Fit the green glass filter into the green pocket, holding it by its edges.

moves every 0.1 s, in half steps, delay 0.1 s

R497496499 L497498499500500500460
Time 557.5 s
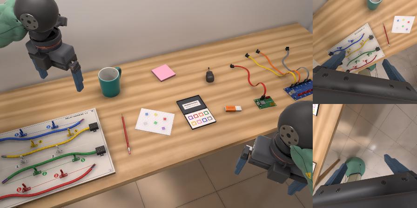C551 R566646312500600500591500459110e608644207 L438635379500600500591500459110e324633383

L510500501500500500460e514494503
L528506504500500500460e519478505
L549512508500500500460e529458506
L568518513502500499460e538436505
L579526516501500497477e546424503
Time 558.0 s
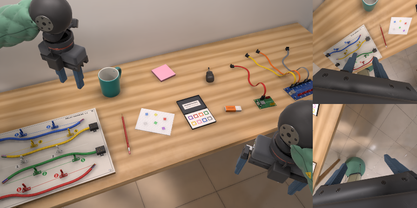C551 R566646312500600500591500459110e608644207 L447637381499600500591501459036e328628383

L587534518e567444507
L588540519500498500500
L590548518
L587554518501500497500
R496496498 L582558516501500497500
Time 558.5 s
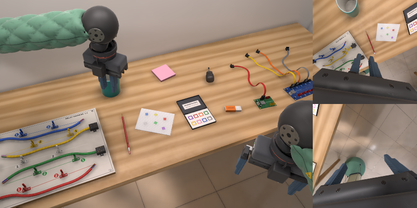C551 R566646313500600500591500459110e608644207 L471649386499600500592501460023e346617386

L576562515e580532508
L575568513e580532506
L571574513
L565580512
L557588510
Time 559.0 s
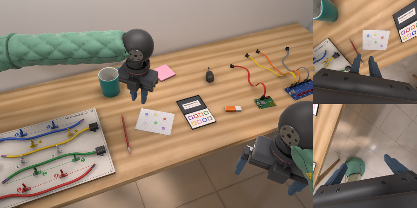C551 R566646312500600500591500459110e608644207 L493667390499600500592500460023e365625388

L550592510502498499500e557552498
L537584508e547544497
L527576502
L515556502
L510540501
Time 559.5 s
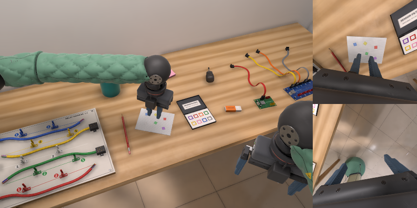C551 R566646312500600500591500459110e608644207 L504690392499600500592501461023e377636387

L503522501
hold
L497498499
hold
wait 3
L495494499
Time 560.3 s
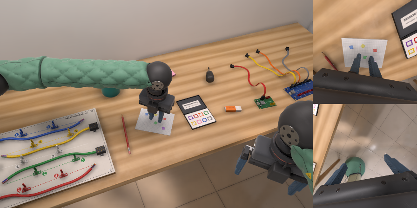C551 R566646312500600500591500459110e608644207 L505695393500600500592500461023e378640387

hold
hold
hold
L500502493499504498495
L500506488499508498500
L498510489500508500500
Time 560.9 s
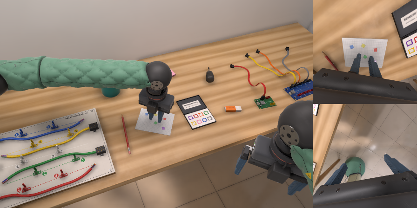C551 R566646312500600500591500459110e608644207 L505695392500600500591500460023e378640387

L499510494500506500500
L498508497500506500500
L499504498
hold
hold
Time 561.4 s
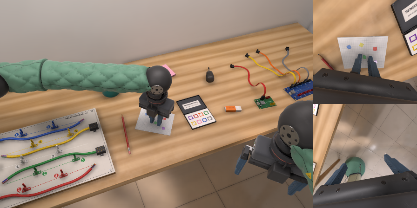C551 R566646312500600500591500459110e608644207 L505698391500600500589500454018e378642387

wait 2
L497498499
L496500500
hold
L497498499
L499498498
L499500498
hold
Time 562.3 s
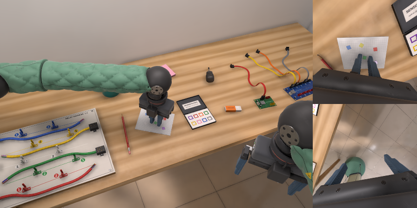C551 R566646312500600500591500459110e608644207 L505699391500600500589500454019e378642387

L497496499
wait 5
L496498498
L497498499500500500497
L497498499
L497498499500500500497
hold
L499498498500500500497
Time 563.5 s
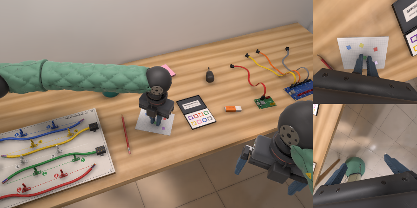C551 R566646312500600500591500459110e608644207 L505699391500600500589500454012e378642387

hold
hold
hold
L497496499500500500514
hold
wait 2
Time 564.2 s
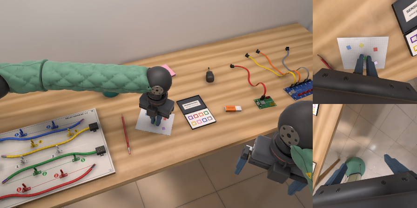C551 R566646312500600500591500459110e608644207 L505699391500600500589500454011e378642387

L495494499
L495492499
hold
L497496499
hold
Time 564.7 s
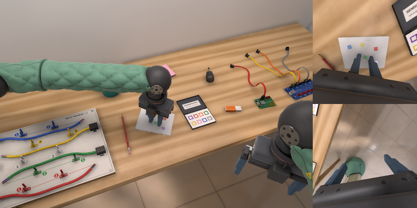C551 R566646312500600500591500459110e608644207 L505698391500600500589500454024e378642387

hold
L497498499502500499497
L497498499502500499496
hold
L499498498499500498497
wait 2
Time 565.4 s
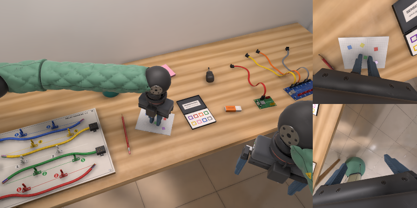C551 R566646312500600500591500459110e608644207 L505698391500600500589500454017e377642387

L497498499
hold
L497500499
hold
L499500498
L497498499
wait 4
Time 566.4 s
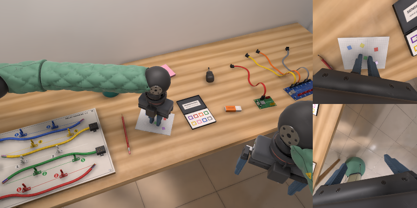C551 R566646312500600500591500459110e608644207 L505699391500600500589500454017e377642387

hold
L499498498
L499498498500500500497
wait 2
L497498499500500500497
hold
L497498499500500500497
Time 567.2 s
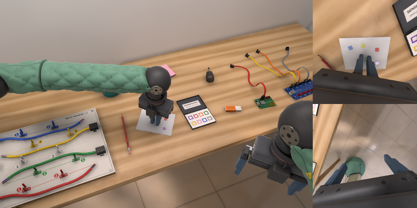C551 R566646312500600500591500459110e608644207 L505699391500600500589500454011e378642387

hold
L499498498500500500503
hold
hold
hold
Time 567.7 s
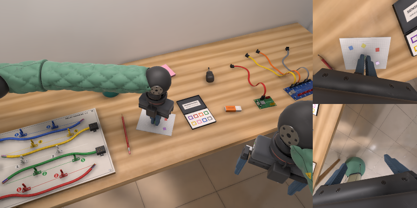C551 R566646312500600500591500459110e608644207 L505699391500600500589500454006e378642387

hold
L497496499500500500518
L497494499
L497490499
L497488499
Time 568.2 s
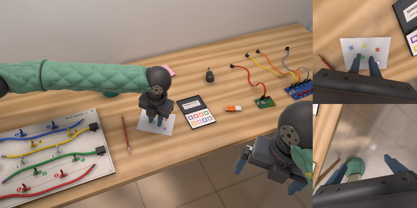C551 R566646312500600500591500459110e608644207 L505698391500600500589500454024e378642387

L496488498
L496490498
hold
hold
hold
L496498500499502498497
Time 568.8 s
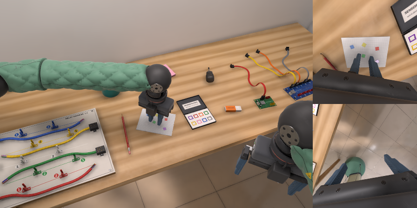C551 R566646312500600500591500459110e608644207 L505696391500600500589500454024e378641387

L495500503499502498496
L495504503
L496504500502500499497
L497502499
L499500498
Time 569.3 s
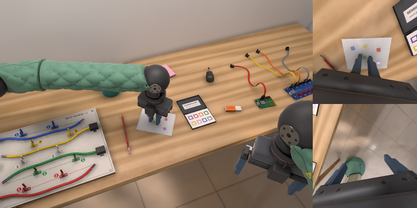C551 R566646312500600500591500459110e608644207 L504698392500600500589500454017e377642387

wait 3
L497498499
hold
L497500499
hold
hold
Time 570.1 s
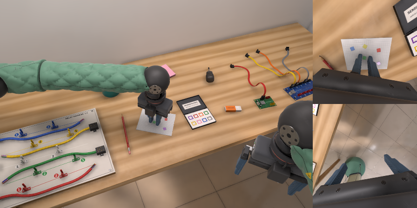C551 R566646312500600500591500459110e608644207 L504699392501600500589500454017e377643387

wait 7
L498498497500502500497
hold
L497498499500500500500
L497498499500500500497
hold
